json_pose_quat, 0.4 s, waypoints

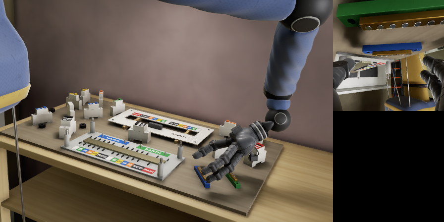R 516 -527 59, -45 70 -56, -87 -49 9, 129, tips 0 -76 177, 15 74 178, -15 75 178. Base. Camera -532 -772 598, 89 32 -33, 37 -93 8
{"arm": {"position": [0.516, -0.527, 0.059], "rotation": [0.204, -0.750, 0.464, 0.424], "gripper": 0.129, "thumb": [0.000, -0.076, 0.177], "index": [0.015, 0.074, 0.178], "middle": [-0.015, 0.075, 0.178]}, "base": [0.000, 0.000, 0.000]}

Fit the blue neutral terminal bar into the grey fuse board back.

{"arm": {"position": [0.513, -0.528, 0.059], "rotation": [0.210, -0.734, 0.521, 0.381], "gripper": 0.099, "thumb": [0.000, -0.063, 0.177], "index": [0.015, 0.056, 0.178], "middle": [-0.015, 0.057, 0.178]}}
